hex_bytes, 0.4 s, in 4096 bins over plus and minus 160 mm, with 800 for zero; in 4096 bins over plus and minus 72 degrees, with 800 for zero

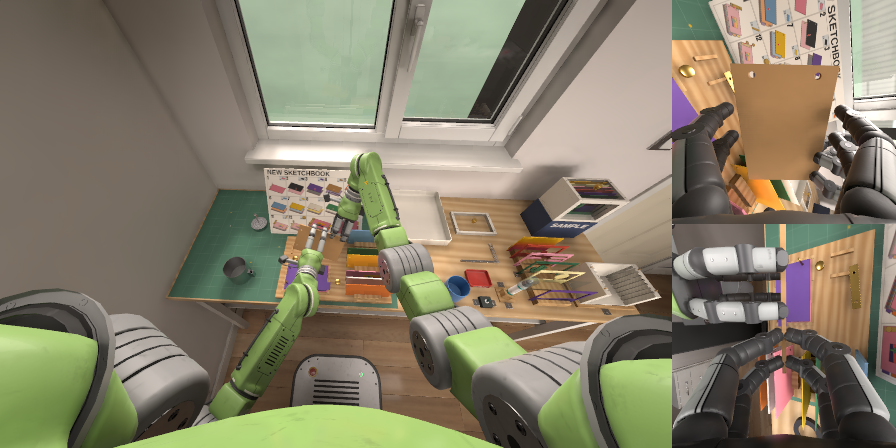R 5 650 410, -33 86 -38, 5 42 91, 0, tips 18 -7 145, 18 7 145, -18 7 146, -18 -7 145. L -76 674 393, 5 43 90, 33 -86 39, 113, tips 18 64 147, 18 -64 147, -18 -64 147, -18 64 146. Base. Head 2 55. Camera 885, 0 82 58, 100 0 0

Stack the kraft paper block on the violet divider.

800800800800800800FED8008008008008008008008008008008008007FB7FE82C8008008004B08007DA80A80085580A80084A80A8007A1808800800800800800
